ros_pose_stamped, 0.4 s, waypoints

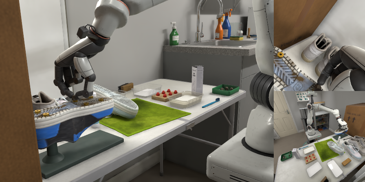R 505 403 857, 3 -1 -100, 97 25 2, 2, tips 26 49 155, 26 82 157, 9 64 89, -14 61 80, -31 59 73. Base. Camera -164 844 1072, 66 -71 -24, -73 -68 -3
pose: {position: {x: 0.5048, y: 0.4029, z: 0.8573}, orientation: {x: 0.612, y: 0.790, z: 0.005, w: 0.012}}
gripper: {position: 0.0025}
thumb: {thumb_x: 0.0256, thumb_y: 0.0492, thumb_z: 0.1546}
index: {index_x: 0.0258, index_y: 0.0817, index_z: 0.1568}
middle: {middle_x: 0.0090, middle_y: 0.0642, middle_z: 0.0892}
ring: {ring_x: -0.0143, ring_y: 0.0608, ring_z: 0.0799}
little: {little_x: -0.0315, little_y: 0.0593, little_z: 0.0727}
base: {forward: 0.0000, left: 0.0000, turn_left: 0.000}

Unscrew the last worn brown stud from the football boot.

pose: {position: {x: 0.5050, y: 0.4041, z: 0.8563}, orientation: {x: 0.445, y: 0.896, z: 0.013, w: 0.009}}
gripper: {position: 0.0000}
thumb: {thumb_x: 0.0248, thumb_y: 0.0572, thumb_z: 0.1513}
index: {index_x: 0.0272, index_y: 0.0729, index_z: 0.1525}
middle: {middle_x: 0.0090, middle_y: 0.0640, middle_z: 0.0899}
ring: {ring_x: -0.0144, ring_y: 0.0611, ring_z: 0.0794}
little: {little_x: -0.0309, little_y: 0.0590, little_z: 0.0731}
base: {forward: -0.0001, left: 0.0002, turn_left: 0.000}
